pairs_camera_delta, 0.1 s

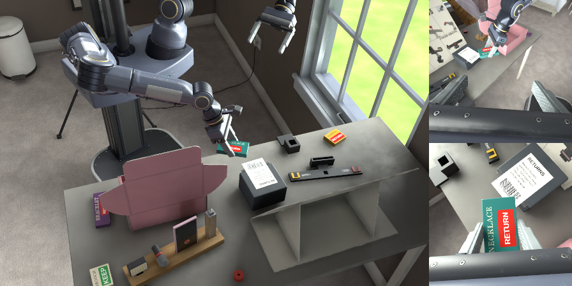R 59 11 1456, 44 69 58, -20 71 -68, 54. L 175 -336 1504, -46 89 -8, -82 -39 41, 110. Base. Camera 1179, 1 -69 -72

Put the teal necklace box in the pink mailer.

R: position x=-36 y=+12 z=-22 rotation rx=-0.1 ry=+6.7 rz=+7.0 grip=-6 | L: position x=+0 y=+0 z=+0 rotation rx=+0.0 ry=+0.1 rz=-0.1 | base forward=+0 left=+0 turn_left=+0.0
